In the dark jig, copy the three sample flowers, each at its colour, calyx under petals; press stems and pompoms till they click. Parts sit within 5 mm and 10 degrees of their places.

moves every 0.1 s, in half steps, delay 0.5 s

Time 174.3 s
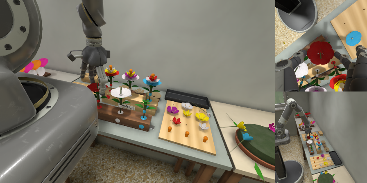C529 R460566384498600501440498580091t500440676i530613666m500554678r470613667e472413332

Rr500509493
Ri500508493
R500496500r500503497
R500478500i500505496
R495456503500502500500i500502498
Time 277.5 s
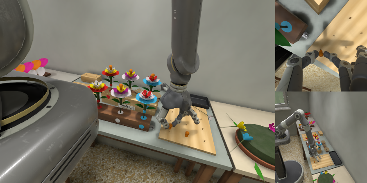C529 R545592359506600503594493534014t500480676i530615665m500517678r470614666e511433334

R498446501500500500500
R497444502
R489442505
R478438507
R463438513
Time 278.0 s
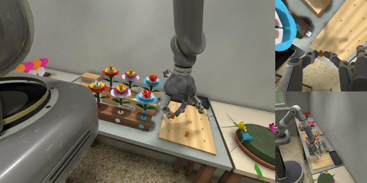C529 R545577359506600502594493534014t500480676i530615665m500517678r470614666e503423328

R447444519
R430454525498502501500
R419462531
R418472532
R425482529
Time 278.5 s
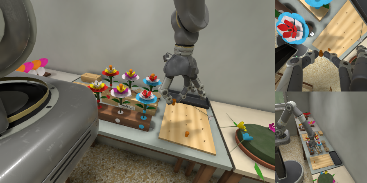C529 R541560360506600503594493533014t500480676i530615665m500517678r470614666e492414321

R452504518
R478524507
R494522502
R498510501
hold
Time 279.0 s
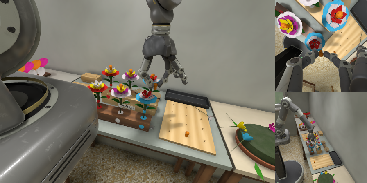C529 R521549368507600502594493533014t500480676i530615665m500517678r470614666e477407315

hold
hold
R501506502502500506500
R501512502502500513500e531508503
R504514502
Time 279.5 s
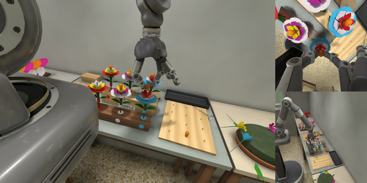C529 R516553370506600502594494533014t500480676i530614665m500517678r470614666e476407317

R503512501
R497510499
R497510499
hold
R500502500
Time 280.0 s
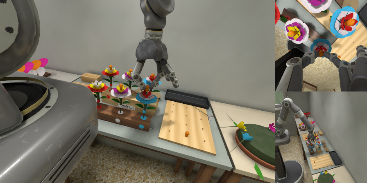C529 R516554370500600503595499533014t500480676i530614665m500517678r470614666e479408318

hold
hold
Rm500497499
Rt500501500m500499500
Rt500499500m500501500
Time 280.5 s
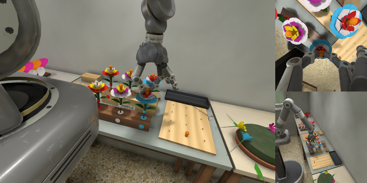C529 R516557370500600503595499533014t500480676i530614665m500517678r470614666e481409319

Rt500498500m500502500
Rt500498500
Rt500498500
R500498500m500501500
R500490500t500498500m500502500
R500482500t500499500i500501499r500501499
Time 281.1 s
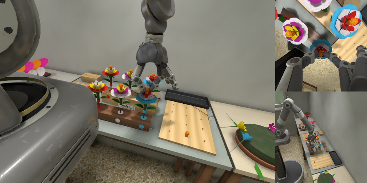C529 R516557370500600503595499533015t500480676i530614665m500518678r470614666e481409319

R500480500i500505496r500506495
R500484500i500508494r500508493
R500490500i500508494r500508493
R500494500i500505495r500506495
hold
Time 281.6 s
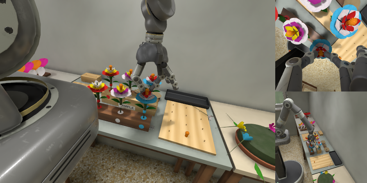C529 R516556370500600503595499533018t500478676i530614665m500519678r470614666e480409319

Ri500503497
hold
Ri500505496r500501500
Rt500504500m500496500
Rt500505500
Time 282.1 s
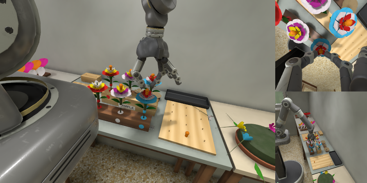C529 R516552370500600503595499533020t500477676i530622659m500520678r470622658e479407316

Rt500505500m500495500
Rt500505500m500495500
Rt500505500m500495500
Rt500505500m500495500
Rt500505500m500495500
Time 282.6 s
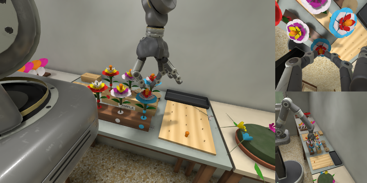C529 R516552370500600503595499533019t500478676i530623658m500520678r470625656e479407316

Rt500505500m500495500
Rt500505500m500496500
R499500498500500490500t500505498i500499501m500491497r500498502
R496502498502502482500t500514494i500496503m500479490r500495504
R493508497503502486500t500509496i500492507m500485493r500493506
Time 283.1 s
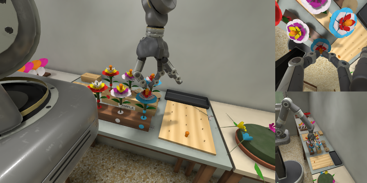C529 R516552370500600503595499533004t500485676i530624657m500512678r470625657e479407316

R497514499t500503499i500493506m500495498r500493506
R503516501499500498500t500502499i500492506m500496498r500492506
R499518498t500504498i500496503m500492497r500494504
R496522498i500501499r500499500
R499526498t500504499i500501499m500490497r500500499
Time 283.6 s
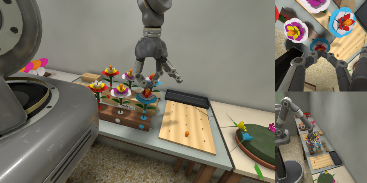C529 R516552370507600503594492532000t500490676i530623658m500508678r470623659e476407316

R501526497m500490497r500501499
hold
Ri500501499r500502499
hold
R501522497t500502500
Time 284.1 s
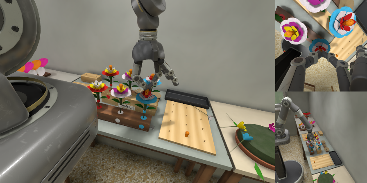C529 R515554370510599504594489532000t500492674i530614665m500510678r470613666e475407317

R501508497t500498501i500503498m500495498r500503498
R499492498t500490501i500506495m500504499r500506495
R499480498t500486502i500508493m500511500r500508493
R499474498t500486501m500513500
R500480500t500491501m500509501
Rt500496500r500502499
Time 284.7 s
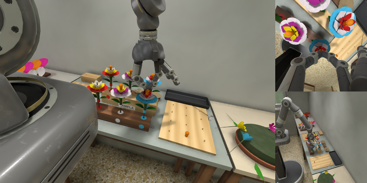C529 R516554370510599504594489532000t500492674i530616664m500510678r470616664e475407317

R501498502m500501500
hold
hold
hold
R502480499t500496500m500504500
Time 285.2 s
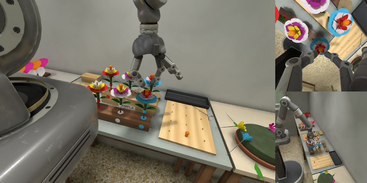C529 R515550369510599504594490532021t500477676i530624657m500521678r470624657e473406314

R508464497
R534484489
R561518480499498503500t500498500
R579542478
R584550474
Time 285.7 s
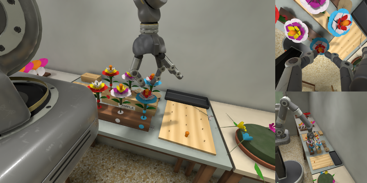C529 R515549369510599503594490532022t500476676i530624657m500521678r470625657e473405314

R580554472500500500500
R581554474500500500500
R582556476
R580556475500498500500
R577558474
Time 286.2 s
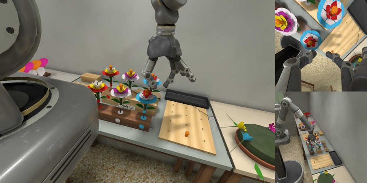C529 R530551365508600503594491533029t500473676i530624657m500525678r470625657e478407314

R572562478500500500500
R554568483
R535572488500500500500
R518558495
R504540499
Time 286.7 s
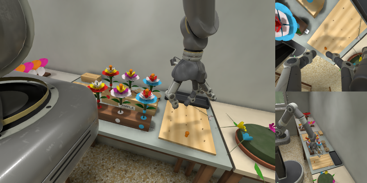C529 R552567358507600503594493534030t500472676i530624657m500525678r470625657e498417322

R500522500
R499508498
R499502498
hold
hold
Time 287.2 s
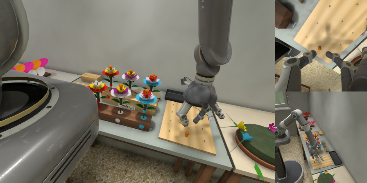C529 R564584355506600502594494534030t500472676i530624657m500525678r470625657e515430326

R499514496
R498530494
R498538494
R499538496
R499532498
